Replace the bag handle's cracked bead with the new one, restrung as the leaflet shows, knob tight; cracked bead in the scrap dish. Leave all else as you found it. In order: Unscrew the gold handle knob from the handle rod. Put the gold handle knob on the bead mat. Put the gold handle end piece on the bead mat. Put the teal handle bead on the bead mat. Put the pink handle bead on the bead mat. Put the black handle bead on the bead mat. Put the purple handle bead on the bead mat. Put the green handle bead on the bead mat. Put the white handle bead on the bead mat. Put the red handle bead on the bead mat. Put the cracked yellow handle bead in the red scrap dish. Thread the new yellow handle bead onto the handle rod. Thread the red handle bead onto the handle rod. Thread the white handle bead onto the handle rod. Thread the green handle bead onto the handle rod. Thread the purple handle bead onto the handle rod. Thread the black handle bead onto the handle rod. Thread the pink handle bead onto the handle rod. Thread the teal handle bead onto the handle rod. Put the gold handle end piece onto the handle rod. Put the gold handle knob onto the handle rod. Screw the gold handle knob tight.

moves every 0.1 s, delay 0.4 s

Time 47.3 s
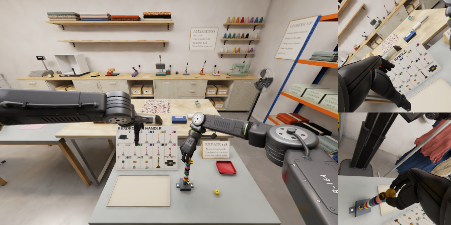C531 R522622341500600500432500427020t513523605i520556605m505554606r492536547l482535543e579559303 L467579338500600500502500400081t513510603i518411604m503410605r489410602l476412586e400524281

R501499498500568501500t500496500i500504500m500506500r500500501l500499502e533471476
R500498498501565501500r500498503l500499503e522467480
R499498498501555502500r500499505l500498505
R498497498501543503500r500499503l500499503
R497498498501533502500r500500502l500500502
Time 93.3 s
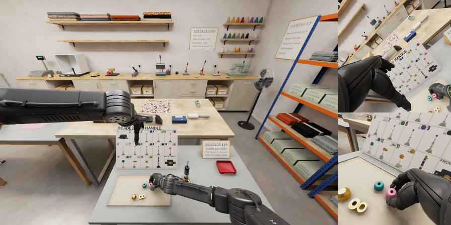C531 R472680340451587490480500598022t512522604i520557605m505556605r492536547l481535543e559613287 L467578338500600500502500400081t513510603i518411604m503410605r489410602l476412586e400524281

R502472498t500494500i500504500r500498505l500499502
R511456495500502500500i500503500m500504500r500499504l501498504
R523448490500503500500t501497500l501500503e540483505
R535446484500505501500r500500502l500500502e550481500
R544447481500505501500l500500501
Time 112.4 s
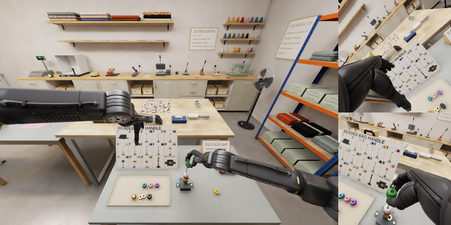C531 R523627341450587499498500600020t513524604i520556605m505556605r492534552l483533547e608581278 L467578338500600500502500400081t513510603i518411604m503410605r489410602l476412586e400524281

R440524476500495500500
R448542480500495500500r500501498l500501499
R460556484500494500500e468536508
R469565486500495501500e472538501
R475569488500495501500e475538496
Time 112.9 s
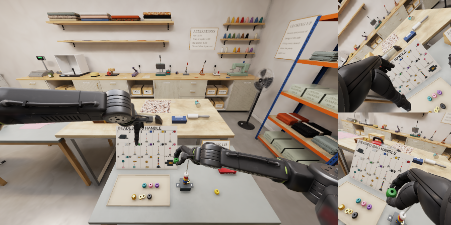C531 R502619334450587497493500600020t513524604i520556605m505556605r492534549l482534544e598581288 L467579338500600500502500400081t513510603i518411604m503410605r489410602l476412586e400524281

R477572489500495501500e475539493
R478572490500495500500r500501499l500501499e473538491
R479573490501495500500e471537490
R482571492501496500500
R487568493501497500500
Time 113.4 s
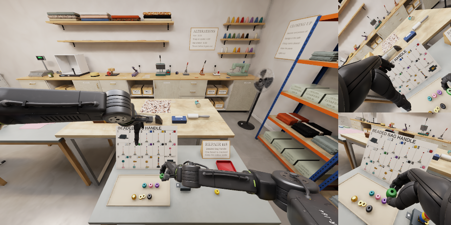C531 R488643328450586493486500599020t513524604i520556605m505556605r492535548l482534544e587596290 L467578338500600500502500400081t513510603i518411604m503410605r489410602l476412586e400524281

R493559495
R498549496
R501532498
hold
R501506499
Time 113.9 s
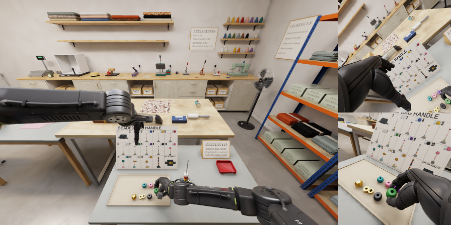C531 R481671326451586490480500598020t513524604i520556605m505556605r492535547l482535543e576610285 L467578338500600500502500400081t513510603i518411604m503410605r489410602l476412586e400524281

hold
hold
hold
hold
hold
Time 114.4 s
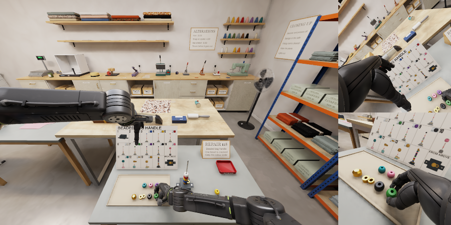C531 R481679325451586490480500598020t513524604i520556605m505556605r492535547l482535543e573614282 L467578338500600500502500400081t513510603i518411604m503410605r489410602l476412586e400524281

R502499500
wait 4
R500500499t501507498i499497499m500496498
R500501499t499500500i500499500m500499500
Rt500499500i500501500m500501500
Rt500499500i500502500m500502500
Rt500499500i500503500m500503500
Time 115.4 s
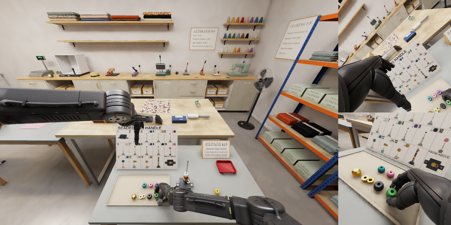C531 R481679326451587490481500598020t513523604i520556605m505556605r492535547l482535543e573614282 L467578338500600500502500400081t513510603i518411604m503410605r489410602l476412586e400524281

R501497499t500498500i500503500m500503500
R501485499t500493500i500506500m500508500r500500502l500498502e504490508
R503470499r500499503l500499502
R515456499500502500500m500504500r500499506l501498505
R529448498500505500500l500499503
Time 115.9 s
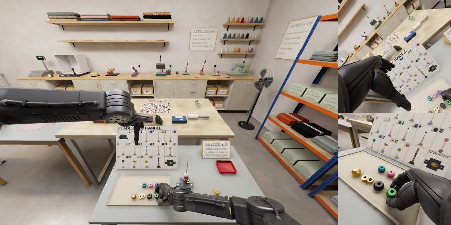C531 R481680326451587490481500598025t512521604i520559605m505558605r492535547l482535543e573614282 L467578338500600500502500400081t513510603i518411604m503410605r489410602l476412586e400524281

R544447497500508500500
R554450497500510500500r500500502l500500501e552471490
R561456497499510500500r500500503l501500503e554468484
R565461498499510500500e554466479
R570472500e553464473
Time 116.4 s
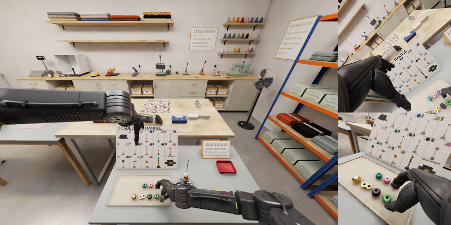C531 R485668325451587492483500599038t512514604i520564605m505565605r492534552l482533547e580608284 L467579338500600500502500400081t513510603i518411604m503410605r489410602l476412586e400524281

R572482503500504500500e549464470
R569492514e539465475
R559499525
R536505538
R511509544
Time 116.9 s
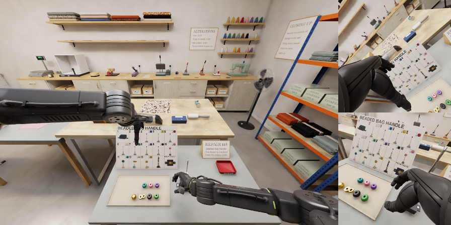C531 R509651325450587498496500600038t512514604i520564605m505565605r492534556l482533550e601596277 L467579338500600500502500400081t513510603i518411604m503410605r489410602l476412586e400524281

R489512535500499500500
R478513521
R480510507
hold
hold
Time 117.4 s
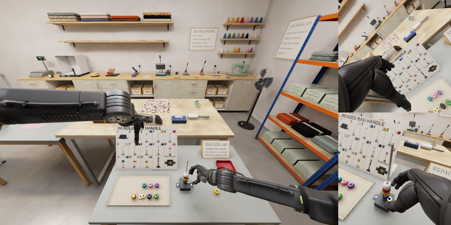C531 R529651336450586498497500600038t512514604i520564605m505565605r492534556l482533550e609587273 L467578339500600500502500400081t513510603i518411604m503410605r489410602l476412586e400524281

hold
hold
hold
hold
R499499499
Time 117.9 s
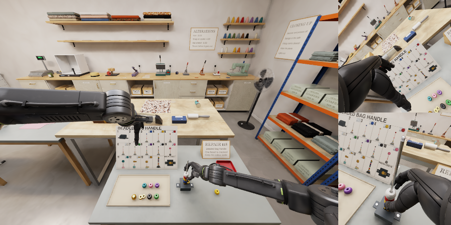C531 R523654341450586498496500600038t512514604i520564605m505565605r492534556l482533550e604590278 L467579338500600500502500400081t513510603i518411604m503410605r489410602l476412586e400524281

hold
R499499499
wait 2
Rt500505500i499495500m500495500
R499499499500501500500t500511500i499489500m500489500
Rt500512500i500489500m500488500
Rt501504499i500499500m500498499r500500499
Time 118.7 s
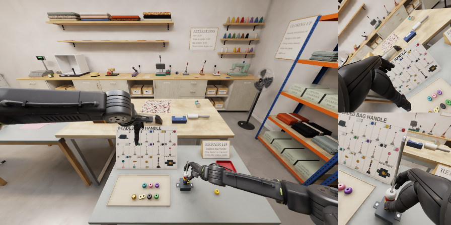C531 R523654341450586498496500600038t512514604i520564605m505565605r492534556l482533550e604590278 L467579338500600500502500400081t513510603i518411604m503410605r489410602l476412586e400524281

Rt501508498i499498499m500499499r500500498l500500498
R500497498t502514496i499495498m500496498r500500497
R500485498t501512497i499493498m500495498
R500469499t501512497i499491498m500493498r500500498l501500498
R500450499t501512497r500500498e510473504
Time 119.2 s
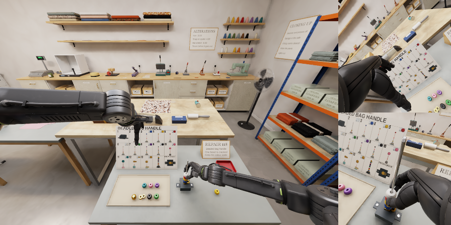C531 R523654341450586498497500600023t513522604i520557605m505557605r492534555l482533550e604591278 L467579338500600500502500400081t513510603i518411604m503410605r489410602l476412586e400524281

R500437499r500500498l500500498e511466505
R499428499t501513496r499500498l500500498e511462505
R497426499
R486433498500499500500i499493498r500500498l500500498
R472444497500498500500
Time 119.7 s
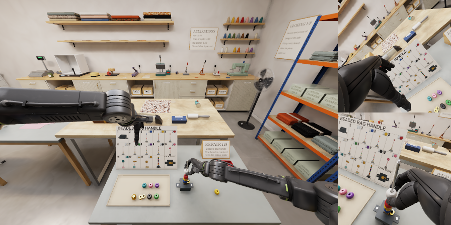C531 R523644341450587499498500600020t513523604i520556605m506556605r492534552l483533547e606587278 L467579338500600500502500400081t513510603i518411604m503410605r489410602l476412586e400524281

R453466496500497500500
R440488497500496500500r500501498l500501499e461504537
R438515497500495500500
R445536497500494500500
R461555497500494500500
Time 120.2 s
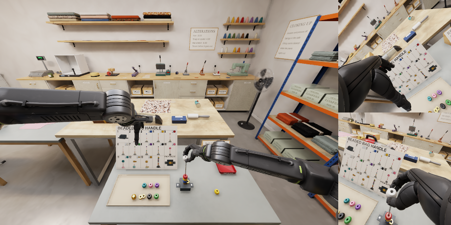C531 R517618341450587499497500600020t512524604i520556605m506556605r492534549l482533544e608574281 L467578338500600500502500400081t513510603i518411604m503410605r489410602l476412586e400524281

R475566497500495500500e473536505
R485573497501495500500e478538498
R489575498501495500500e479537495
R490577498501495500500e477538494
R491576498500495500500r499501499l500501499e475537493
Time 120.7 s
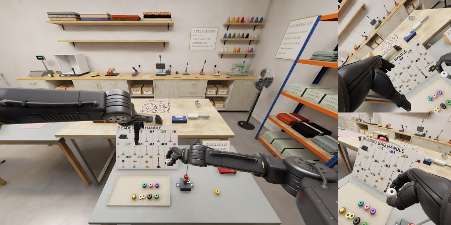C531 R497627340451587494489501599020t512524604i520556605m506556605r492535547l482534543e593580293 L467578338500600500502500400081t513510603i518411604m503410605r489410602l476412586e400524281

R492575498500496500500e474536492
R495570498500497500500e474534490
R498562498501498500500e476530490
R500550498
R501533498
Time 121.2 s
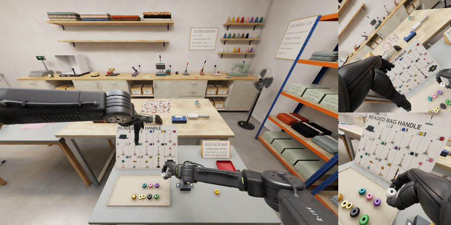C531 R491657340451587490482501598020t512524604i520556605m506556605r491535547l482535543e584595292 L467578338500600500502500400081t513510603i518411604m503410605r489410602l476412586e400524281

hold
hold
hold
hold
hold
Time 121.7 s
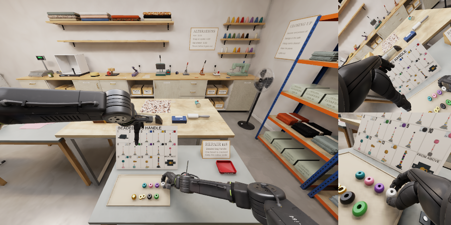C531 R490679340451587490480500598020t512524604i520556605m506556605r491536547l482535542e574607288 L467578338500600500502500400081t513510603i518411604m503410605r489410602l476412586e400524281

hold
hold
R501500499
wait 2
R501500499t501507499i499496499m500497499
Rt500499500i500499500m500499500
Ri500501500m500501500
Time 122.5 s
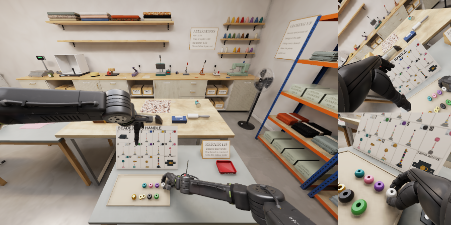C531 R490679340451587490480500598020t512524604i520556605m506556605r491536547l482535542e574607288 L467578338500600500502500400081t513510603i518411604m503410605r489410602l476412586e400524281

Rt500499500i500502500m500502500
Rt500499500i500503500m500503500
R500498499t500498500i500503500m500503500
R500487499t500494500i500506500m500506500r500500502l500499503
R502473497500501500500t500494500r500499503
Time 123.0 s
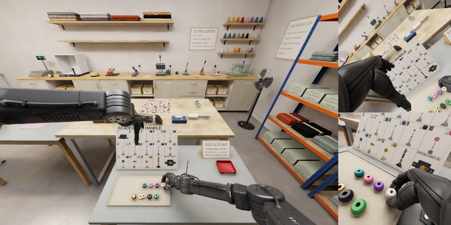C531 R491680340451587490480500598023t512521604i520557605m506557605r491536547l482535542e574607288 L467578338500600500502500400081t513510603i518411604m503410605r489410602l476412586e400524281

R510459491500503500500r500498506l501498505
R520452481500506500500r500499503l501499502e538482493
R531452472500508500500l500500501
R540456466500510501500r500500502l500500501
R549463466500511501500
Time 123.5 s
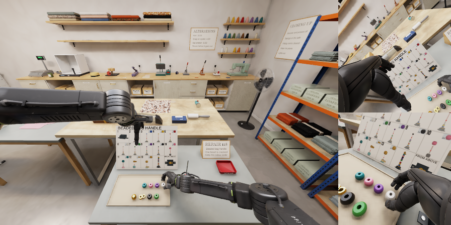C531 R491673339451587491481500598036t512515604i520564605m506564605r491534550l482534546e578605288 L467578338500600500502500400081t513510603i518411604m503410605r489410602l476412586e400524281

R556470470500510501500
R562480480r500500502l501500501e550474467
R565489492499503500500l501500501
R560497511499501500500l500500501
R549502529l500500501
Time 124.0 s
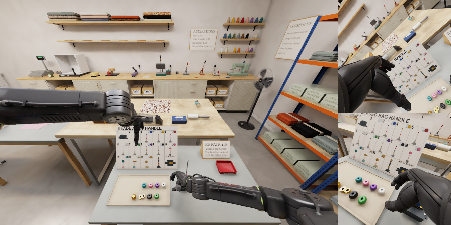C531 R505658329450587497493499600037t512515604i520565605m506564605r491534553l482533548e594600281 L467579338500600500502500400081t513510603i518411604m503410605r489410602l476412586e400524281

R527507540l500500501
R505510542
R486512531500499500500
R477512517
R481509505
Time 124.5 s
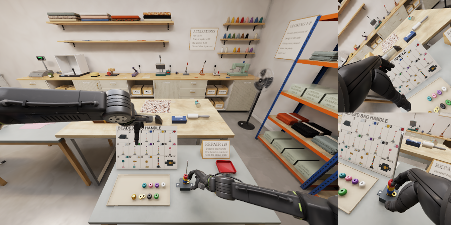C531 R528654332450587498497500600037t512515604i520565605m506564605r491534555l482533549e609590271 L467578339500600500502500400081t513510603i518411604m503410605r489410602l476412586e400524281

R489504500501499499500
hold
R499500499
Re498498503
hold
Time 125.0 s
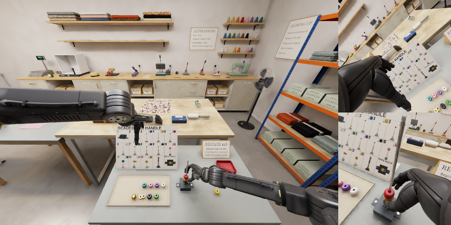C531 R524659341450586497496501600037t512515604i520565605m506564605r491534555l482533550e604592277 L467578338500600500502500400081t513510603i518411604m503410605r489410602l476412586e400524281

hold
hold
hold
hold
R499499499500501501500t501503500i500497500m500497500
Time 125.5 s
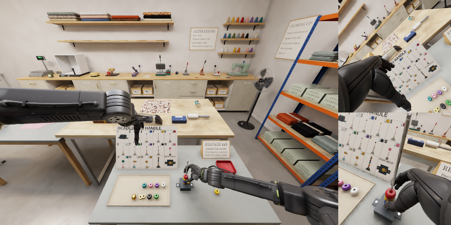C531 R523660341450587498495500600037t512515604i520565605m506564605r491534555l482533550e603592278 L467579338500600500502500400081t513510603i518411604m503410605r489410602l476412586e400524281

R498499499500502501500t501508500i500492500m500492500
Rt500509500i500490500m500491500
Rt500505499i499498499m499498499
Rt500499500i500498500m500498500
R500497499t501503499i500497499m500497499
R500485499t501509498i499494499m500494499r500500498l501500498
R500470499t501515496i499492498m499493497
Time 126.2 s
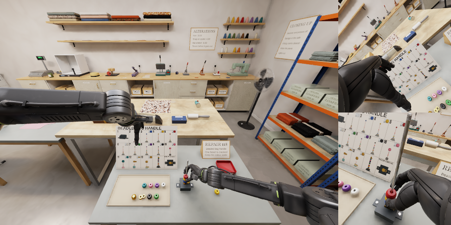C531 R523659341450586498497500600024t513521604i520558605m506557605r491534555l482533550e602593278 L467579338500600500502500400081t513510603i518411604m503410605r489410602l476412586e400524281

R500452499m499494498r500500498
R500439498m500494498r500500498l501500498e513467504
R500430498r500500498e513463504
R500427498500500500500m500493498r500500498l500500498e512461504
R499426498r500500498l500500498
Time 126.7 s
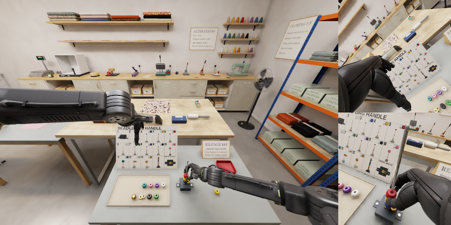C531 R523656341450586499497500600021t513522604i520556605m505555605r491534554l482533548e603591278 L467579338500600500502500400081t513510603i518411604m503410605r489410602l476412586e400524281

R495429496
R478445488500498500500r500500498l500501498
R460466479499497500500
R445488472499496500500
R440505470500496500500r500501498l500501499e465516530
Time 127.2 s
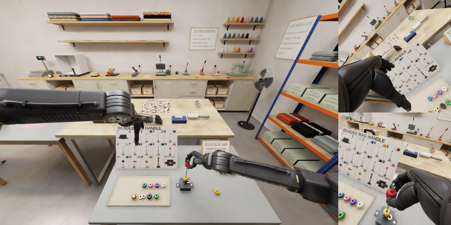C531 R523629341450586499498500600019t513523604i520555605m505555605r492534551l482533546e609577279 L467578338500600500502500400081t513510603i518411604m503410605r489410602l476412586e400524281

R446526474500496500500e465524525
R455543478500495500500e468531517
R469558484500494500500e475536507
R480566488500494501500e480538499
R487570491500495501500e484538494
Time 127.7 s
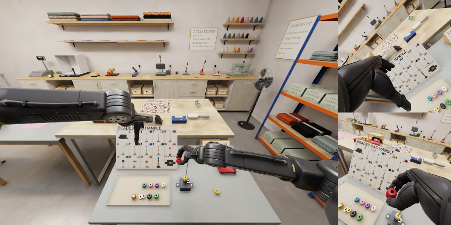C531 R506617333450587497494500600019t513523604i520555605m505555605r492534548l482534543e600577289 L467578338500600500502500400081t513510603i518411604m503410605r489410602l476412586e400524281

R490572493500495501500e483537492
R490573494501495500500e482537491
R491573494501495500500e480537489
R493571495501496500500e479536488
R495567496501497500500e479533487
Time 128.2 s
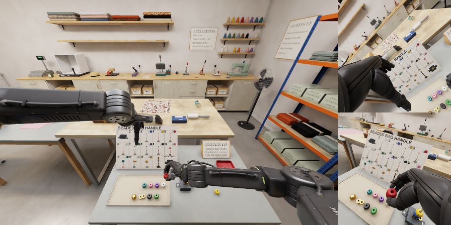C531 R495638328450586493487501599019t513523604i520555605m505555605r492535547l482535543e593588290 L467578338500600500502500400081t513510603i518411604m503410605r489410602l476412586e400524281

R498558496
R501547497
R502531498
hold
R501505500500500499500
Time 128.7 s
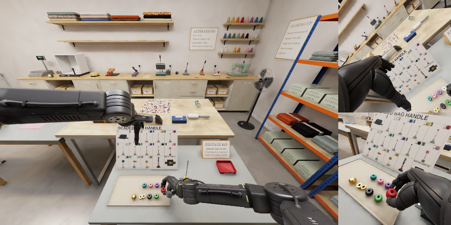C531 R491667326450586490481500598019t513523604i520555605m505555605r492535547l482535543e585603286 L467578338500600500502500400081t513510603i518411604m503410605r489410602l476412586e400524281

hold
hold
hold
hold
R500500499t500506499i499497500m500496499r500501500
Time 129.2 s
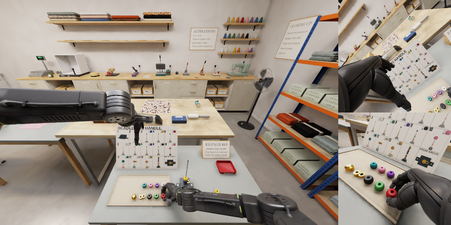C531 R491679326451586490480500598019t513523604i520555605m505555605r492535547l482535543e581610282 L467579338500600500502500400081t513510603i518411604m503410605r489410602l476412586e400524281

R500501499t500499500i500499500m500499500r500500499
Ri500501500m500501500r500499500
Rt500499500i500502500m500502500r500499500
Rt500499500i500503500m500503500
R500497499t500498500i500503500m500503500
R501485499t500493500i500507500m500509500r500500502l500500501
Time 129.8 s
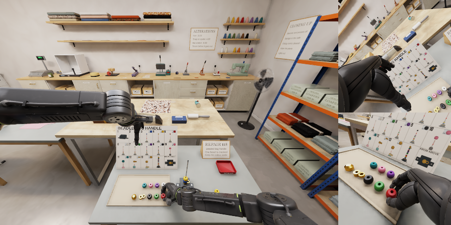C531 R491680326451587490480500598022t513521604i520555605m505555605r492535547l482535543e580609283 L467579338500600500502500400081t513510603i518411604m503410605r489410602l476412586e400524281

R503470499500501500500t500494500r500501504l500498505
R516458499500505500500m500505500r500500504l500499503
R531452497500509500500m500501500e537476496
R549456497500513500500r500500502l500500501e546475486
R561464497500514501500r500500502e550474478
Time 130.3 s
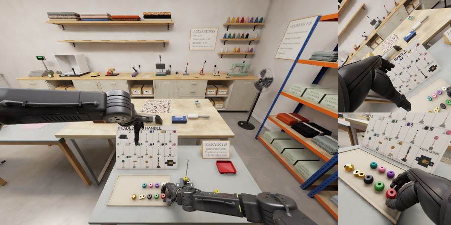C531 R491678326451587490480500598033t513517604i520562605m505563605r492534549l482535544e582608283 L467579338500600500502500400081t513510603i518411604m503410605r489410602l476412586e400524281

R569476498500511501500e551472472
R572487502r500500502l501500501e547469472
R568495514r500500502l501500503
R558501527l501499502
R534505539l500500501
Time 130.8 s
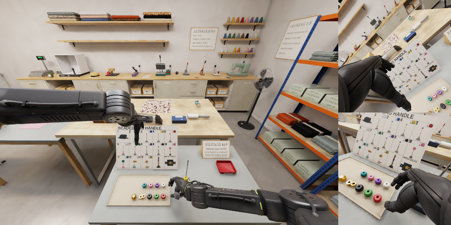C531 R506661325450587497494500600038t512514604i520564605m505565605r492534553l481533547e599598278 L467578338500600500502500400081t513510603i518411604m503410605r489410602l476412586e400524281

R510509543500499500500
R488512534
R478513520500499499500l500500501
R480509507501499499500
R488505500
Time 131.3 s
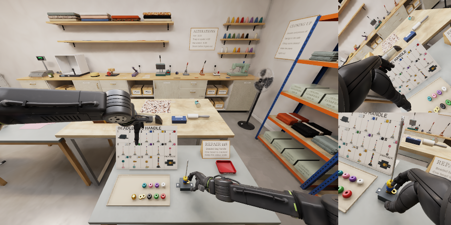C531 R528660333449586499498500600038t512514604i520564605m505565605r492534555l482533550e608590273 L467578339500600500502500400081t513510603i518411604m503410605r489410602l476412586e400524281

hold
R499500499
hold
hold
hold
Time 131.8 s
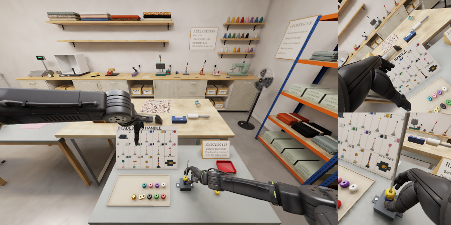C531 R523664341450587498496500600038t512514604i520564605m505565605r492534555l482533550e601593279 L467578338500600500502500400081t513510603i518411604m503410605r489410602l476412586e400524281

hold
hold
hold
R499500499500501500500t500505501i499494500m501494500
R499500499500502500500t500511501i499489500m501489500
Rt500511500i500489500m500488500
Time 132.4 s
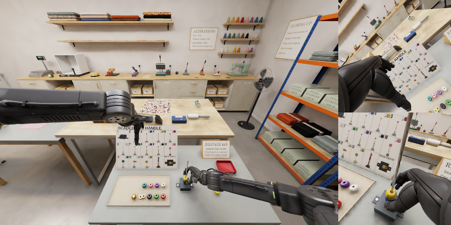C531 R523664341450587498496500600038t512514604i520564605m505565605r492534555l482533550e601593280 L467578338500600500502500400081t513510603i518411604m503410605r489410602l476412586e400524281

Rt500505499i500498499m500498499l500500499
Rt501509497i499496498m500497498r500500498l500500498
R500498499t502515496i499494498m500495497
R500486499i499492498m499493498r500500498l501500498
R500471499r500500498l501501498e507481505
R500453499t501513496i499491498r500500498
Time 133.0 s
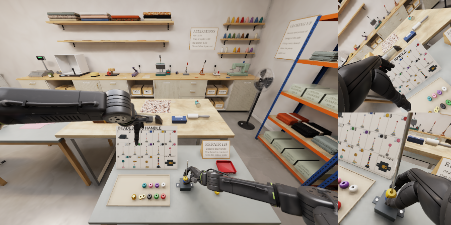C531 R523664341450587499498500600022t512521605i520556606m505556606r492534555l482533550e601594279 L467578338500600500502500400081t513510603i518411604m503410605r489410602l476412586e400524281

R500439499r500500498l500500498
R500431499r500500498l500500498
R500428498e514458503
R499427498i498493498r500500498l500500498
R501428499499500500500
